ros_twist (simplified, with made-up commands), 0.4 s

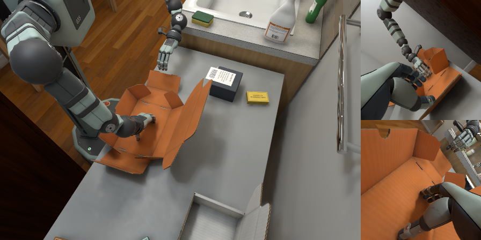R 393 -304 15, 1 0 -100, 26 97 0, 80, tips 13 -7 104, 18 85 105, 4 85 105, -11 85 102. L 428 -24 92, -9 -46 -89, 22 86 -46, 31, tips 12 -17 104, 18 -61 105, 3 -61 105, -11 -62 102. Base. Camera 593 -722 773, -7 53 -84, 99 13 0

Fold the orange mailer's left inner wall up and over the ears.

right_twist: {linear: {x: 0.000, y: 0.000, z: 0.000}, angular: {x: 0.00, y: 0.00, z: 0.00}}
right_gripper: {position: 0.078}
right_thumb: {thumb_x: 0.000, thumb_y: 0.000, thumb_z: 0.000}
right_index: {index_x: 0.000, index_y: 0.000, index_z: 0.000}
right_middle: {middle_x: 0.001, middle_y: 0.002, middle_z: 0.000}
right_ring: {ring_x: 0.000, ring_y: 0.000, ring_z: 0.000}
left_twist: {linear: {x: -0.008, y: -0.028, z: -0.106}, angular: {x: -0.04, y: 0.04, z: -0.10}}
left_gripper: {position: 0.031}
left_thumb: {thumb_x: 0.000, thumb_y: 0.000, thumb_z: 0.000}
left_index: {index_x: 0.000, index_y: 0.000, index_z: 0.000}
left_middle: {middle_x: 0.000, middle_y: 0.000, middle_z: 0.000}
left_ring: {ring_x: 0.000, ring_y: 0.000, ring_z: 0.000}
cmd_vel: {linear: {x: 0.000, y: 0.000}, angular: {z: 0.000}}
